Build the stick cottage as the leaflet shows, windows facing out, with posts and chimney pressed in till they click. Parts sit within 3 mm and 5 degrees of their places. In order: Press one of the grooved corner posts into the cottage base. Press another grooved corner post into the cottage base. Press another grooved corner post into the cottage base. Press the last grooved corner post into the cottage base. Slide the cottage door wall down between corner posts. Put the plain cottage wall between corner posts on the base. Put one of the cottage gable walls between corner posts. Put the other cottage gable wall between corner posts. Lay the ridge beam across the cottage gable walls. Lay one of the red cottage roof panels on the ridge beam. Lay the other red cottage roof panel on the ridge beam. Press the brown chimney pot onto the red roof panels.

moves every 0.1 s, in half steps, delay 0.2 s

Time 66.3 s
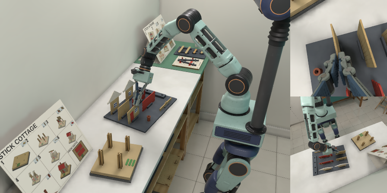C531 R493725601476587456414502551003e555603586

R500494500
R500494500502500499500
hold
hold
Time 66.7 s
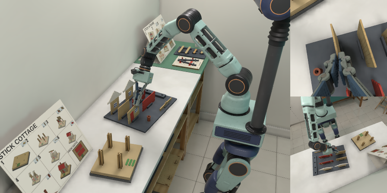C531 R493725601476587457414502551003e555603586

hold
R502496499502498499500
hold
R499494498503500501500
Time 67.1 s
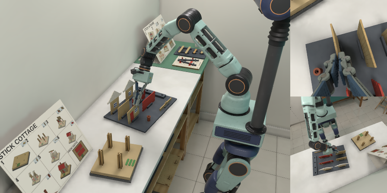C531 R493725601477588458414502551003e554603585

hold
R500494500502500499500
hold
hold
